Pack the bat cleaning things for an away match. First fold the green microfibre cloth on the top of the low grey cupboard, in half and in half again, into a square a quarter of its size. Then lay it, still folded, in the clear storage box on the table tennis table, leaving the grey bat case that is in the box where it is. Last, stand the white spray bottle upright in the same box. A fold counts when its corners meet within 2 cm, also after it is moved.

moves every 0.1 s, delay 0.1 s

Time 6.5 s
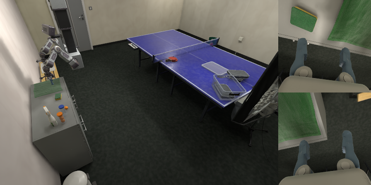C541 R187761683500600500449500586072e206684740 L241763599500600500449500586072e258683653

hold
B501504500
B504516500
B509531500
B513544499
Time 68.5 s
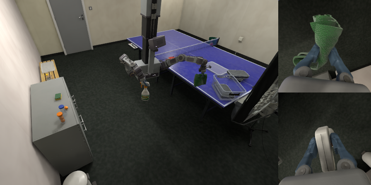C541 R523719537550587497495500400023e464680597 L692741607516598489492490401008e631697640

B514551504
B515557505
B517562505
B518565506
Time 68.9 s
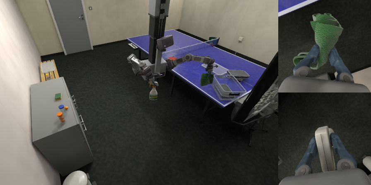C541 R547719539550587498496500400023e486680598 L715741611516598489493490401008e653697643

B518567506
B518568506
B519568506
B519566506
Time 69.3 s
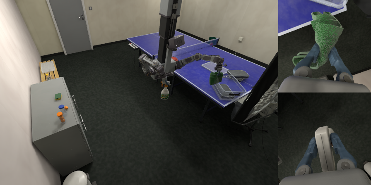C541 R578719542550587499498500400023e517680600 L745741618517598489495490401008e682697648

B517562506
B516558505
B515553504
B513547504
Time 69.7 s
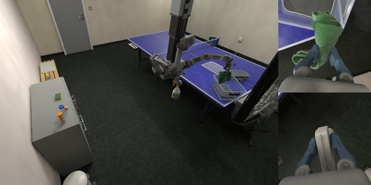C541 R608719546550587500500500400023e545680602 L773741624517598489496490401008e710697653

B511539504
B508531503
B506522502
B504513501
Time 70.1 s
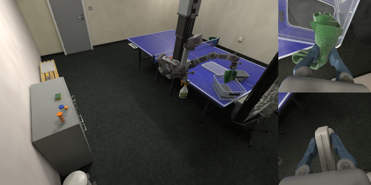C541 R627719548550587500501500400023e564680604 L792740628517598490497490401008e728697657

hold
hold
hold
hold
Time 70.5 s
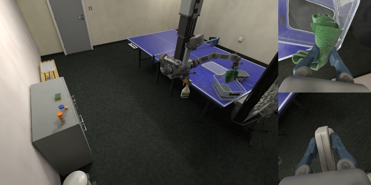C541 R631719549550587500501500400023e568680605 L795741629517598490498490401008e731697657

hold
hold
hold
hold
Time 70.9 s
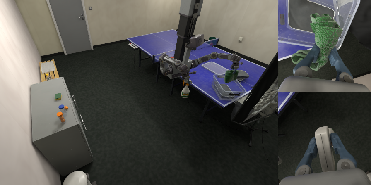C541 R631719549550587500501500400023e567680605 L795741629517598490498490401008e731697657

hold
hold
hold
hold
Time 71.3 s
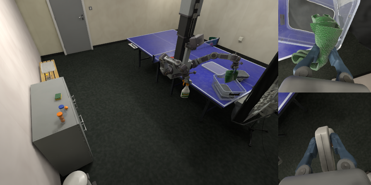C541 R631719549550587500501500400023e568680605 L795741629517598490498490401008e731697657

hold
hold
hold
hold
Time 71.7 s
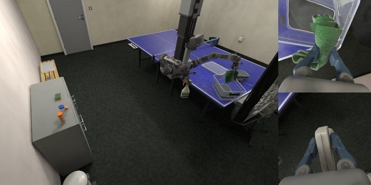C541 R631719549550587500501500400023e568680605 L795741629517598490498490401008e731697657

hold
hold
hold
hold
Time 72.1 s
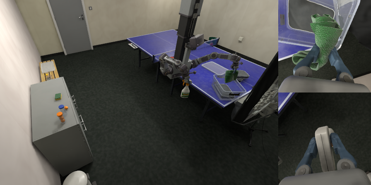C541 R631719549550587500501500400023e568680605 L795741629517598490498490401008e731697657

hold
hold
hold
hold
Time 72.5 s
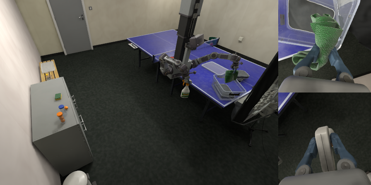C541 R631719549550587500501500400023e568680605 L795741629517598490498490401008e731697657

hold
hold
hold
hold
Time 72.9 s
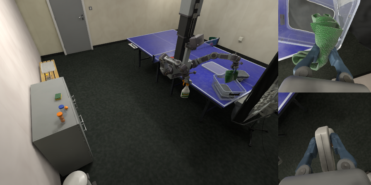C541 R631719549550587500501500400023e568680605 L795741629517598490498490401008e731697657

hold
hold
hold
L501501500
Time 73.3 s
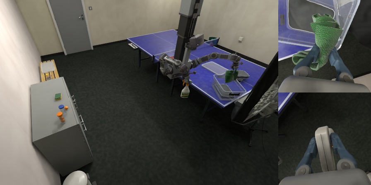C541 R631719549550587500501500400023e568680605 L795741629517598490498490401008e731697657

L506509502
L513519504
L521532507
L526543509
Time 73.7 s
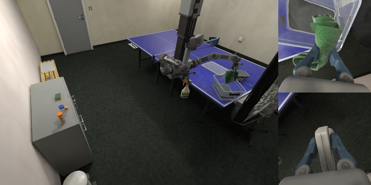C541 R631719549550587500501500400023e568680605 L797744630517598490498490401008e733698658

L527552509
L524557508
L517559506
L511560505
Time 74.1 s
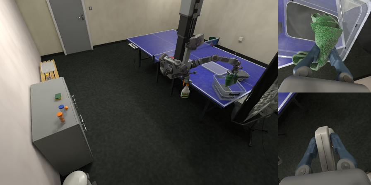C541 R631719549550587500501500400023e568680605 L805760632516598490498490400008e739706659

L506559503499499499500
L503558503
L501554507498499499500
L500549512497500500500
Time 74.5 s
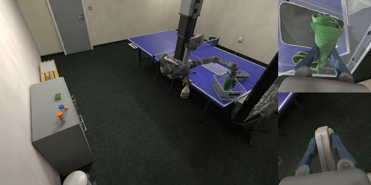C541 R631719549550587500501500400023e568680605 L807778634517598490498490400008e743713663

L500543518496500500500
L500539522495500500500
L500535524495500500500
L500532526495499500500
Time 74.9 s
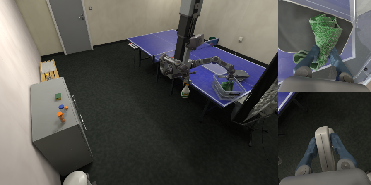C541 R631719549550587500501500400023e568680605 L807792639517598486498487401008e747719671

L501529528496499500500
L501527529496500500500
L501525529497500500500
L500524529497500500500
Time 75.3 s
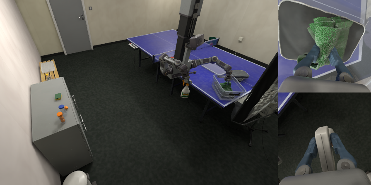C541 R631719549550587500501500400023e568680605 L808801648517597482498482402008e748723680

L500523528497500500500
L500521526
L500519523498500500500
L500516518
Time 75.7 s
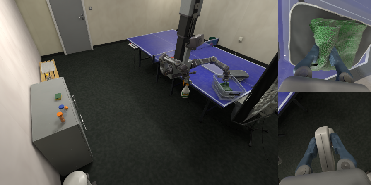C541 R631719549550587500501500400023e568680605 L808808657517596479498479402008e748728688

L500511512
hold
hold
hold
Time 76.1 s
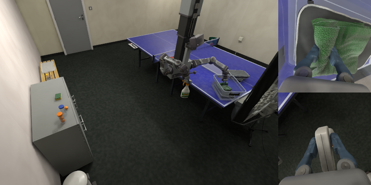C541 R631719549550587500501500400023e568680605 L808811660517596479498479402008e748731691

hold
L500501501500500500540
L500501502500500500540
L500500504500500500540
L500499506501500500540
